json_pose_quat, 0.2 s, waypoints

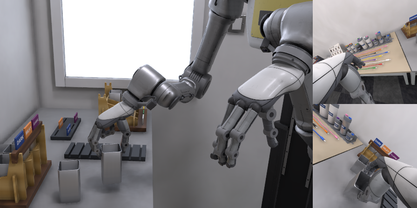R 496 -250 128, 0 0 -100, 95 -33 0, 52, tips 13 16 134, 26 84 135, 7 84 135, -11 45 62. L 445 200 322, 0 0 -100, -100 0 0, 104, tips 9 10 133, 25 -112 135, 6 -113 135, -11 -113 131. Base. Camera 852 540 560, -51 -80 -31, -85 53 4
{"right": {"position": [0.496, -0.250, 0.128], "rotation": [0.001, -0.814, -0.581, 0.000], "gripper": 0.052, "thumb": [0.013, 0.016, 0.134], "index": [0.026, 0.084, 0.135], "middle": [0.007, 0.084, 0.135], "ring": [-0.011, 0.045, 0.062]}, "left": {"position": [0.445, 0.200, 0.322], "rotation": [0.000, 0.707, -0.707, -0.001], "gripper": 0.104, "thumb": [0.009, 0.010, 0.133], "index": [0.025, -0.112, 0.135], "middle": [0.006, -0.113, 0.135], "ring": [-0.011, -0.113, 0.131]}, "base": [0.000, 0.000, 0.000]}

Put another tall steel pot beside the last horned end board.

{"right": {"position": [0.446, -0.351, 0.201], "rotation": [0.001, -0.814, -0.581, 0.002], "gripper": 0.037, "thumb": [0.014, 0.038, 0.130], "index": [0.025, 0.072, 0.133], "middle": [0.007, 0.072, 0.132], "ring": [-0.011, 0.046, 0.061]}, "left": {"position": [0.445, 0.199, 0.322]}}
